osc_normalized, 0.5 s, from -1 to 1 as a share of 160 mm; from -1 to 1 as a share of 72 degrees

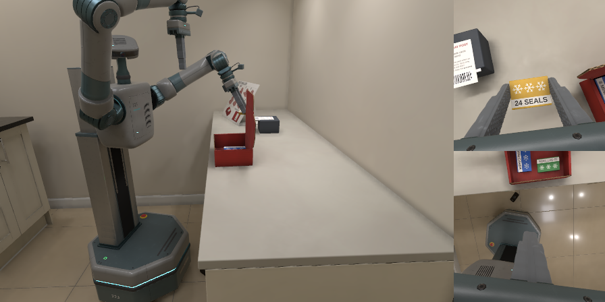R 400 -99 1239, 2 0 -100, 1 -100 0, 0. L 614 163 1017, 46 4 -89, 8 -100 0, 64. Base. Camera 829 -1157 1274, -22 92 -34, 97 22 -2

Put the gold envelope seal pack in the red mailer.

[0.001, -0.005, -0.001, 0.000, 0.000, 0.000, 1.00, -0.105, -0.696, 0.034, 0.006, 0.002, 0.064, 0.03, 0.000, 0.000, 0.000]
